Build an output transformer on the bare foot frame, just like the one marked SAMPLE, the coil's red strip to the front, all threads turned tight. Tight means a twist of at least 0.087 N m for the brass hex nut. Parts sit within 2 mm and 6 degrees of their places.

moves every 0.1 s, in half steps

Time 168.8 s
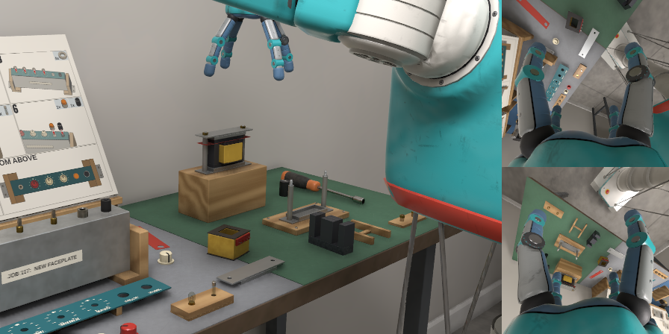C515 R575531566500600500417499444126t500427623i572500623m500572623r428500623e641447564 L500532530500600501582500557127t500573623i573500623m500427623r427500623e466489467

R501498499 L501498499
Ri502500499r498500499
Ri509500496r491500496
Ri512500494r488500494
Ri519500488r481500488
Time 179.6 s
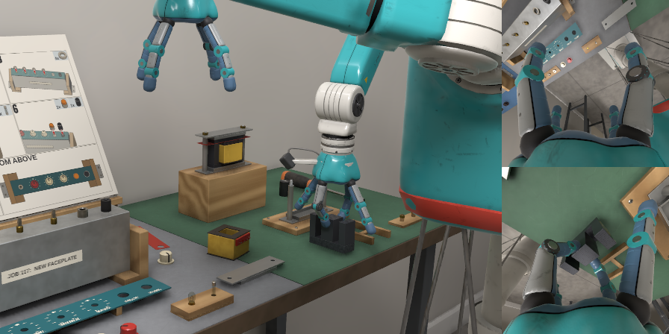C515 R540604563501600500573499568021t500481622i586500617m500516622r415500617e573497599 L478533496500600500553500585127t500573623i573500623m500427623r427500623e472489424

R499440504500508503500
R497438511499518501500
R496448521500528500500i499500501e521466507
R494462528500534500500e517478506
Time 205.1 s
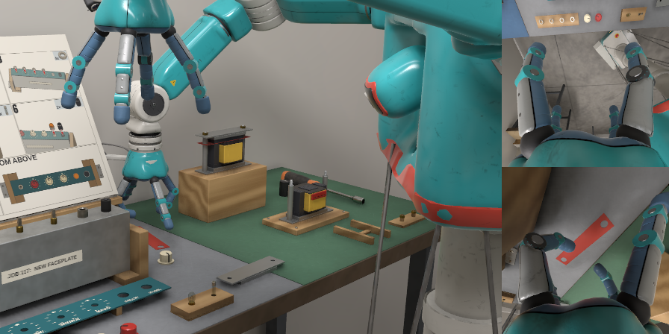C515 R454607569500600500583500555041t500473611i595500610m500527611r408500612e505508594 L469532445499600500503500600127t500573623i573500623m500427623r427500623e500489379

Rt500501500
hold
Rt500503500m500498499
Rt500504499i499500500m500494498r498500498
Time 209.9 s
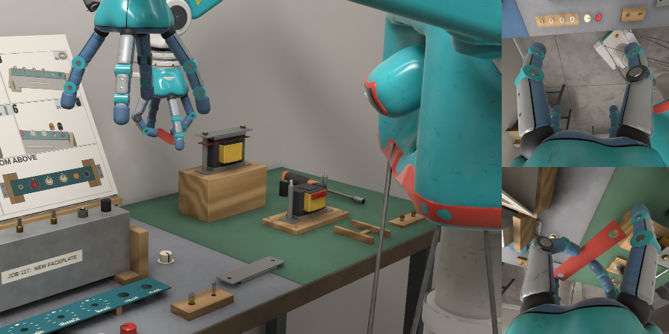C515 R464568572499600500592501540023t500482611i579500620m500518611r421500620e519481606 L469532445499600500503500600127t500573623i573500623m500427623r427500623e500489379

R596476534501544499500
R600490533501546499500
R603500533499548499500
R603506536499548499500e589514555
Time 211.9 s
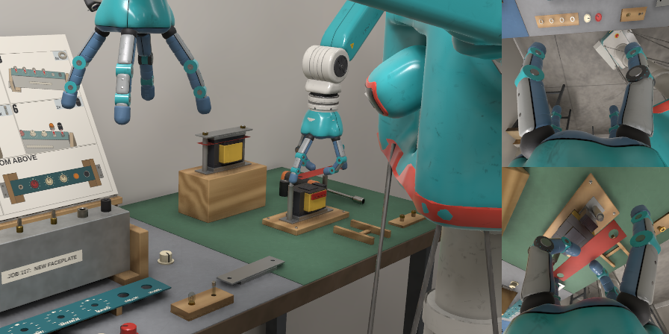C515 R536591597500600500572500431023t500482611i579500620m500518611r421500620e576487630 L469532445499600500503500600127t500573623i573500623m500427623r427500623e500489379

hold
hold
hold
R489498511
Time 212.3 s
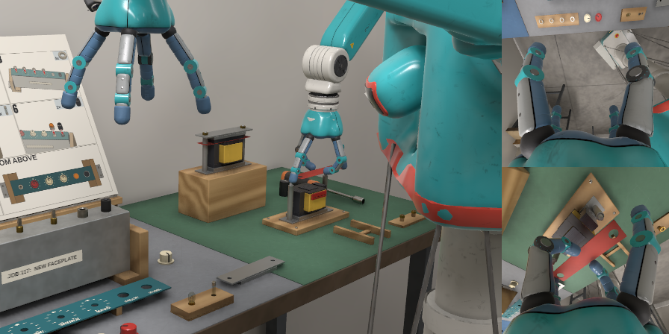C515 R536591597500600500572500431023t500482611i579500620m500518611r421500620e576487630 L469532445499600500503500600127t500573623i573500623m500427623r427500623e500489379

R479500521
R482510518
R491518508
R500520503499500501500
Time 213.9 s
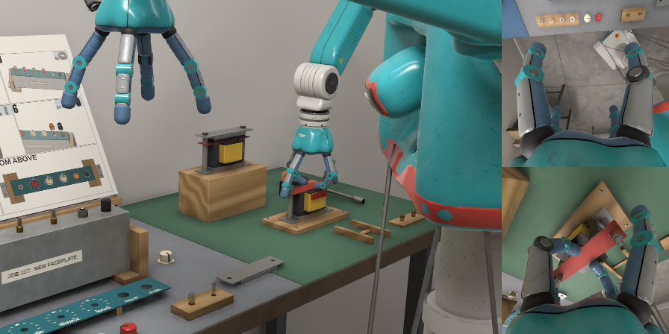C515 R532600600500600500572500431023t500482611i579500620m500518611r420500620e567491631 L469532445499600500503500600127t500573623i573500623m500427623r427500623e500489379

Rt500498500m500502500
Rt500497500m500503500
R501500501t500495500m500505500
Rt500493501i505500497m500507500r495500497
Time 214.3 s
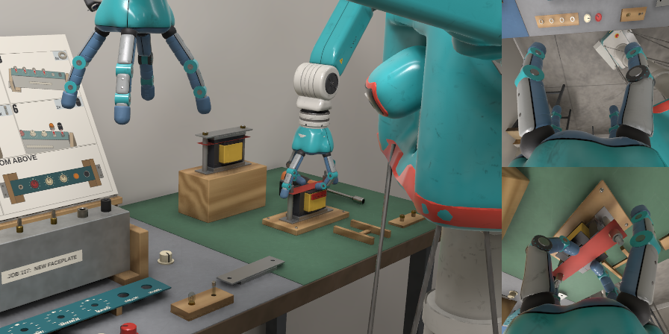C515 R532600600500600500572500431028t500479611i579500620m500520611r420500620e567491631 L469532445499600500503500600127t500573623i573500623m500427623r427500623e500489379

Rt500495500i510500494
Ri513500492r488500492
Ri511500492r488500492
Ri508500494r490500493
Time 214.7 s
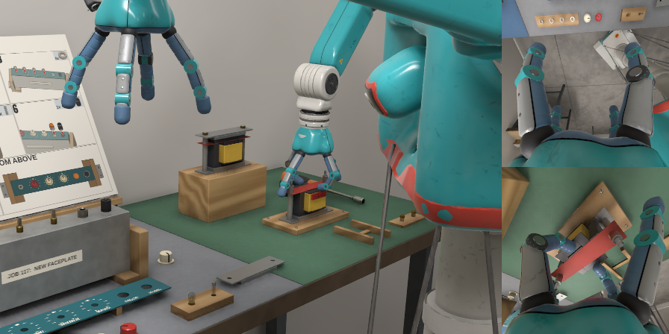C515 R532600600500600500572500431038t500474611i591500613m500526611r410500613e567491631 L469532445499600500503500600127t500573623i573500623m500427623r427500623e500489379

R501492499t500497500m500503500
R501484499r498500498
R500474500t500495501i501500499m500506501
R501464501r499500499
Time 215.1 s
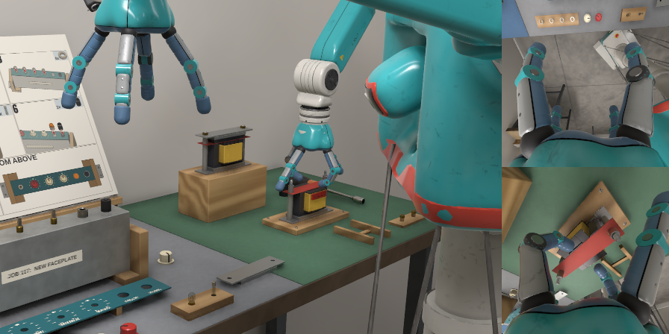C515 R532598600500600500572500431043t500471611i596500609m500528611r405500610e569490631 L469532445499600500503500600127t500573623i573500623m500427623r427500623e500489379

R499460507500498500500t500497502m500506504
R494458517501496499500t500497503
R489462528501492499500t500496504m500506505
R484470541503488500500t500496505m500504504
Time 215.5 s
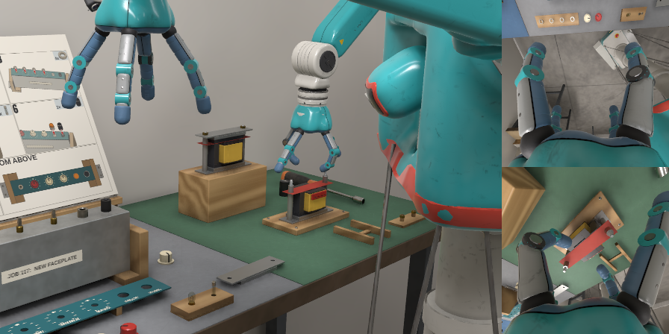C515 R530589603500600500575500434056t500466615i596500609m500535616r404500609e577487630 L469532445499600500503500600127t500573623i573500623m500427623r427500623e500489379

R483476548504488499500t500495505m500505506
R481480549504488499500t500495505
R480480551504486499500m500504504
R480482551504486499500t500496503m500503503
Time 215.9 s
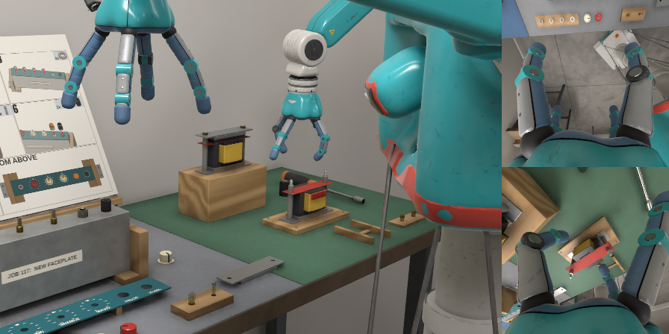C515 R527585613501600503580501440066t500461621i596500609m500541621r404500609e580486629 L469532445499600500503500600127t500573623i573500623m500427623r427500623e500489379

R479482552504486499500t500494502m500505502
R480484554504484499500t500494502
R480484554504484499500t500493501m500506500
R480484554504486499500t500495500
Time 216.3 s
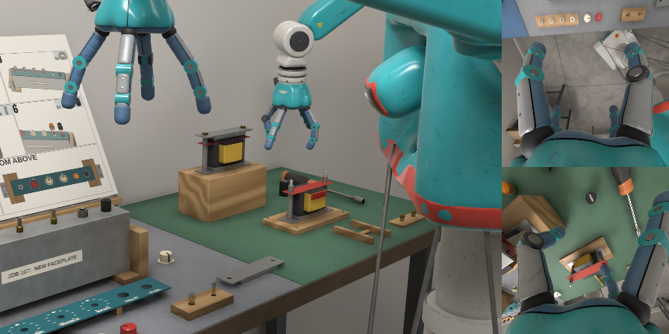C515 R521581626501600506587502451079t500454623i596500609m500546624r404500609e579485629 L469532445499600500503500600127t500573623i573500623m500427623r427500623e500489379

R480486554504486499500t500494500m500506500
R480490554504486499500
R481494552504486499500t500495500m500506500
R480498551504486499500t500496500
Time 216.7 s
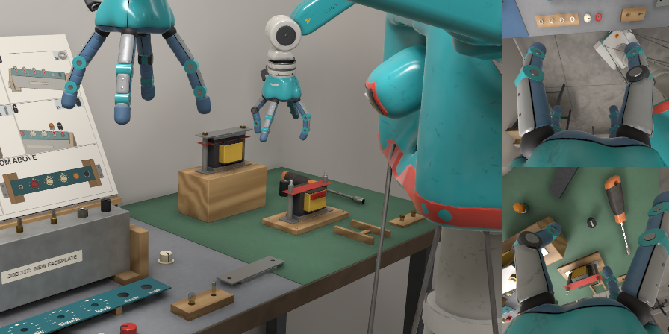C515 R517580637502600508591502460090t500448623i596500609m500551624r404500609e576486630 L469532445499600500503500600127t500573623i573500623m500427623r427500623e500489379

R481502549503486497500t500494500m500506500
R484508547503488497500
R486516542504488499500t500495500m500506500
R487524538504490499500
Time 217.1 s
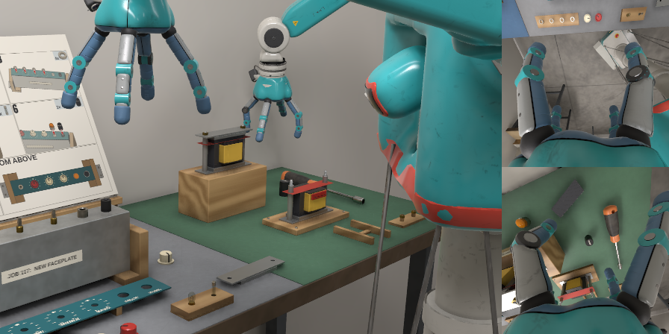C515 R513582648502599511596501470103t500441624i596500609m500558624r404500609e570488630 L469532445499600500503500600127t500573623i573500623m500427623r427500623e500489379

R489528531501492499500t500495500m500506500
R491532525501492499500
R493534521503494500500t500494499m500506499e466514500
R496534516503496500500e465512498
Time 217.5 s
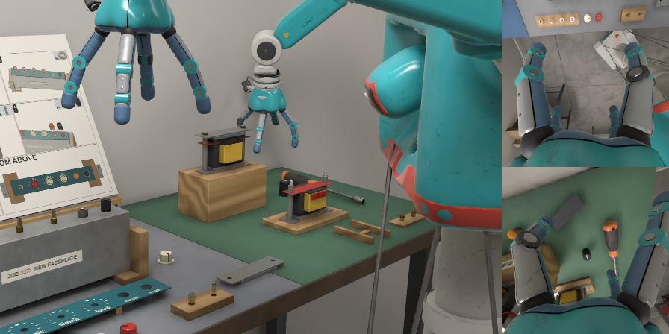C515 R510589654503599513597500476115t500436623i596500609m500564624r404500609e563491630 L469532445499600500503500600127t500573623i573500623m500427623r427500623e500489379

R496534510500496500500t500494500m500506500
R497536508m500504500
R500536508500498500500t500495500m500505500
R501532504
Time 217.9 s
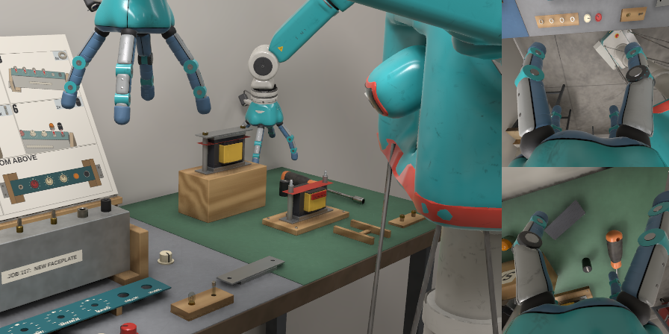C515 R509598657503599513598500478126t500429623i596500609m500571623r404500609e556495630 L469532445499600500503500600127t500573623i573500623m500427623r427500623e500489379

R501528501
R501524501
R500518500
hold
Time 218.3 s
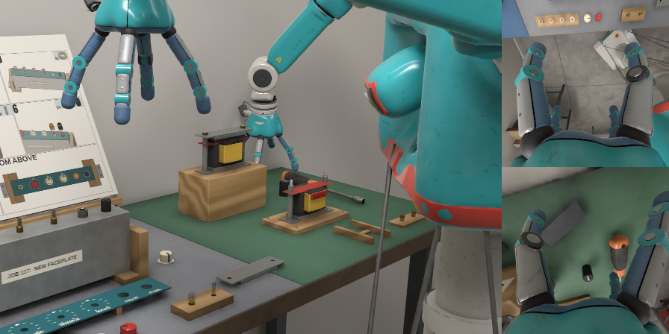C515 R509603657503599513598500478126t500427623i596500609m500573623r404500609e553498630 L469532445499600500503500600127t500573623i573500623m500427623r427500623e500489379

hold
hold
R503498500
hold
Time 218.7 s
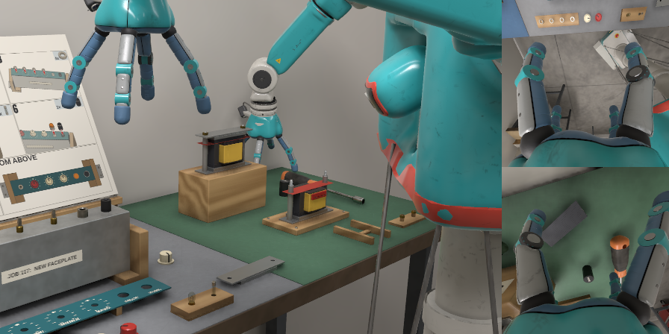C515 R509604657503599513598500478126t500427623i596500609m500573623r404500609e553498630 L469532445499600500503500600127t500573623i573500623m500427623r427500623e500489379

hold
hold
R503512497501502499500
R501526496503504500500
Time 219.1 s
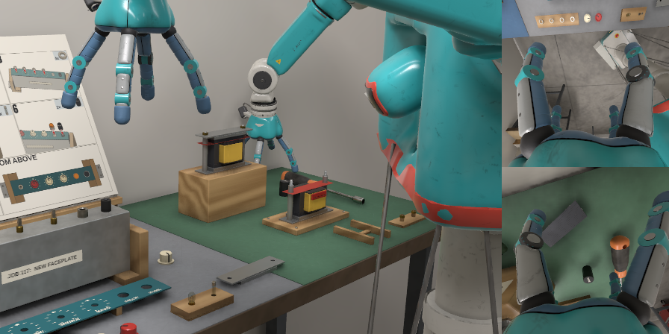C515 R509605657503599513597500477126t500427623i596500609m500573623r404500609e552499630 L469532445499600500503500600127t500573623i573500623m500427623r427500623e500489379

R501534496501504501500
R501532496500504500500
R503526497
R501520499t500502500m500498500
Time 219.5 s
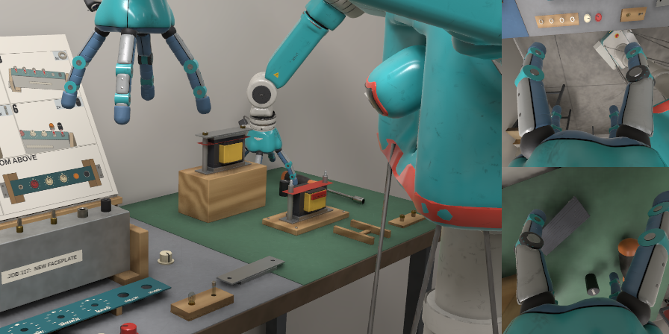C515 R509612656504599514597500475126t500427623i596500609m500573623r404500609e549503629 L469532445499600500503500600127t500573623i573500623m500427623r427500623e500489379

R503510500t500506502i499500501m500492503r501500501
R503500500499500501500t500504500i501500500m500497500r499500500
Rt500503501i500500501m500495501r500500501
R504498501497500500500t500508502i497500502m500489503r503500503
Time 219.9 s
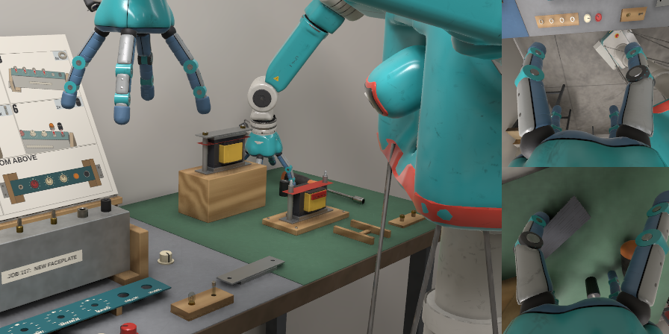C515 R509614656503599513597500475123t500431623i596500609m500567624r404500608e549505629 L469532445499600500503500600127t500573623i573500623m500427623r427500623e500489379

R504498499t500514503i495500504m500479504r505500505
R504498499497500500500t500514503i495500504m500480503r505500504
R503498500t500512502i495500504m500480502r505500504
R503500500499500501500t500512500i495500504m500480499r505500504
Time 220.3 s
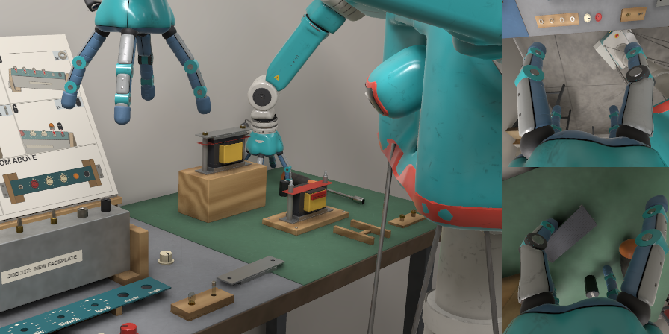C515 R510614656503599511597499475095t500444627i591500613m500552628r409500613e549505629 L469532445499600500503500600127t500573623i573500623m500427623r427500623e500489379

R503500500497500503500t500512499i494500504m500482498r505500504
R503502500t500511498i494500504m500484497r506500504
R501500501499500501500t500513496i494500504m500485494r504500502
R503500500499500501500t500492497i511500492m500516496r493500494
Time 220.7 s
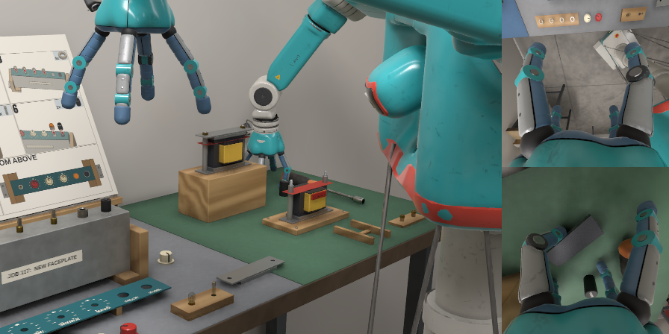C515 R510614656503600510597500475062t500458625i584500618m500533624r416500618e550505629 L469532445499600500503500600127t500573623i573500623m500427623r427500623e500489379

R503498500497500503500t500487497i511500492m500521498r491500493
R503496500t500493499i509500493m500513500r489500492
R504496501497500500500t500499500i505500496m500505500
Rt500505501m500497500
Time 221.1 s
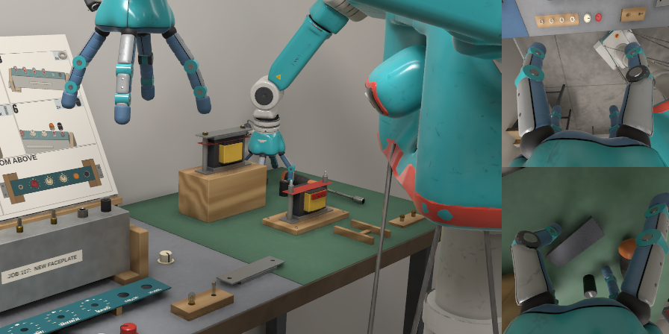C515 R511614656502600508597500475087t500449622i594500611m500549623r406500610e551505630 L469532445499600500503500600127t500573623i573500623m500427623r427500623e500489379

R503498500497500500500t500506501i501500499m500493500r500500499
Rt500504500i501500499m500497500r500500499
R503498500499500501500t500503500m500497500r499500500
R503500500497500503500i500500499m500496500
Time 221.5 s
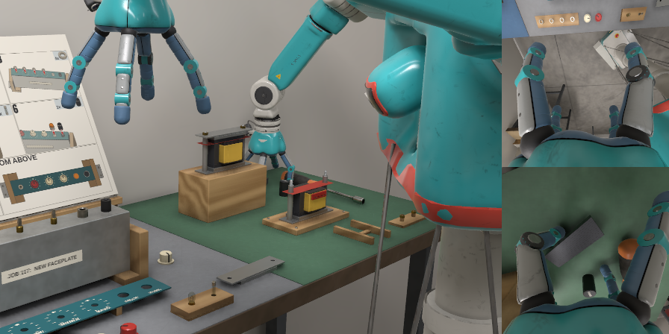C515 R511614656502600506597500475077t500455623i596500609m500545623r404500608e551505630 L469532445499600500503500600127t500573623i573500623m500427623r427500623e500489379

Rt500508499i497500502m500487498r501500501
R501500501497500500500t500505497i501500500m500495496r500500501
R504500501t500503498m500498497
R506502500497500500500t500502500i500500501m500498500r501500501
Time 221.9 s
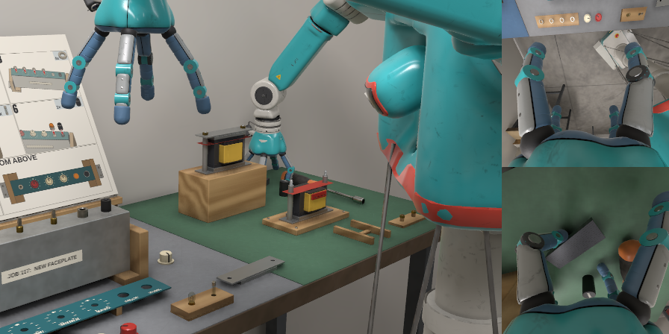C515 R511615656501600504597500475065t500459621i596500608m500537620r404500608e551506630 L469532445499600500503500600127t500573623i573500623m500427623r427500623e500489379

R506502500t500508500i496500503m500490500r505500504
R506504500499500501500t500509500i495500504m500488499r505500504
R507506499497500500500t500514498i495500504m500484496r505500504
R510506499t500510499i495500504m500491498r505500504
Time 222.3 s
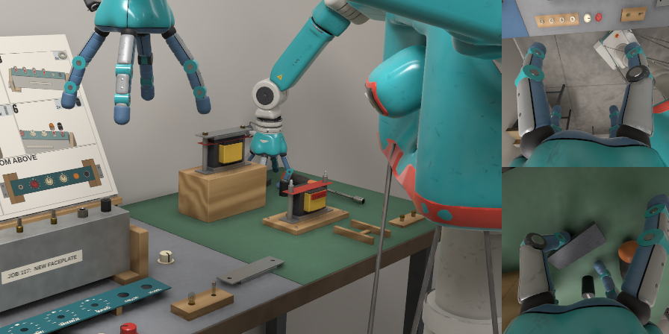C515 R511615656499600503597501475048t500464622i592500612m500526619r408500612e552507630 L469532445499600500503500600127t500573623i573500623m500427623r427500623e500489379

R511506497497500497500t500510498i495500504m500493498r505500504
R510506499496500499500t500492501i506500495m500512499r494500495
Rt500498493m500509494
Rt500498490m500507494
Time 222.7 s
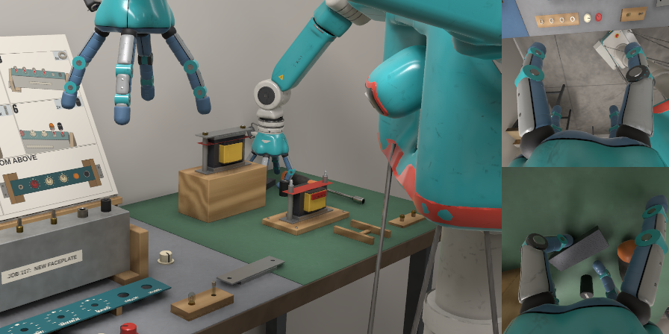C515 R512615656499600501597501475044t500468620i591500612m500526617r409500613e553507630 L469532445499600500503500600127t500573623i573500623m500427623r427500623e500489379

hold
Rt500500496
Rt500501500m500500499
Rt500500502
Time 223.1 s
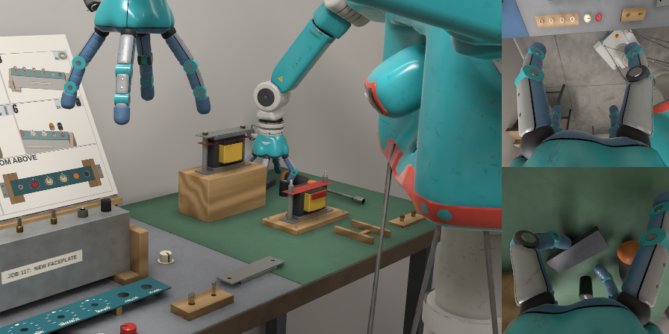C515 R513616656500600500597500475050t500466612i596500608m500529612r404500609e552507630 L469532445499600500503500600127t500573623i573500623m500427623r427500623e500489379

Rt500503502
hold
Rt500504501
R499498496500510500500
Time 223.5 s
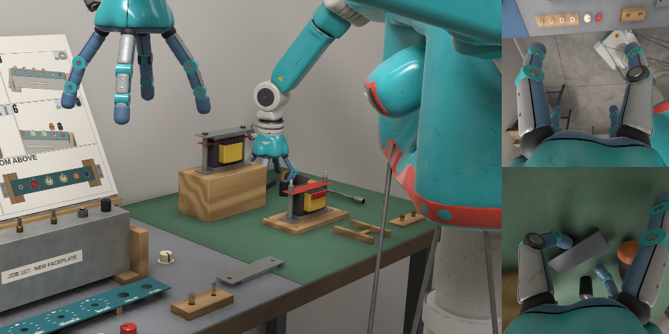C515 R512616656500600500597500475047t500469614i596500608m500529611r404500609e552507630 L469532445499600500503500600127t500573623i573500623m500427623r427500623e500489379

R496498493500518500500t500500499m500496500
R496498493500512500500m500495500
Rm500495500
Rt500499499m500495500
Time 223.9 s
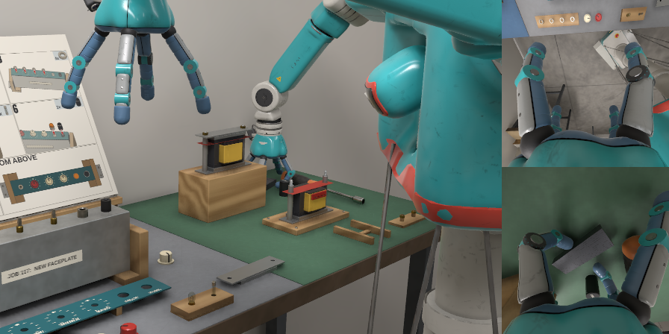C515 R511616655500600500594500467043t500469613i596500608m500526611r404500609e551507630 L469532445499600500503500600127t500573623i573500623m500427623r427500623e500489379

Rm500495500
Rm500495500
Rm500495500
Rm500495500
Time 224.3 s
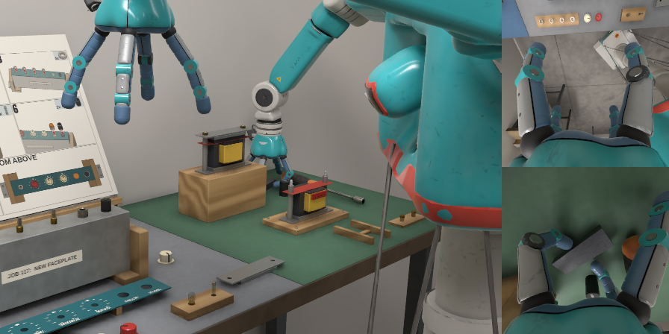C515 R512616655500600500594500467038t500468612i596500608m500519611r404500609e551507630 L469532445499600500503500600127t500573623i573500623m500427623r427500623e500489379

Rm500495500
Rm500495500
Rm500495500
Rm500495500
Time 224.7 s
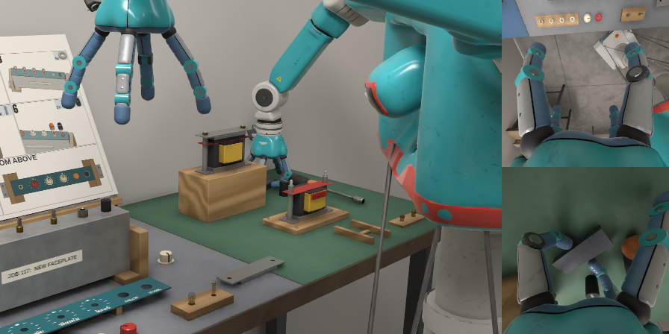C515 R512616655500600500594500467032t500468612i596500608m500514611r404500609e551507630 L469532445499600500503500600127t500573623i573500623m500427623r427500623e500489379

Rm500495500
Rm500494500
Rm500494500
Rt500502499m500498498
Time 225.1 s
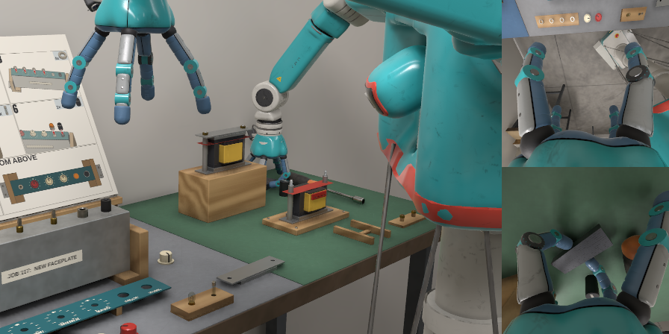C515 R512616655500600500594500467027t500468612i596500608m500509612r404500609e551507630 L469532445499600500503500600127t500573623i573500623m500427623r427500623e500489379

Rt500506498i497500503m500494494r503500502
Rt500510496i495500504m500489490r505500504
Rt500511495i495500504m500486488r505500504
Ri495500504r505500504
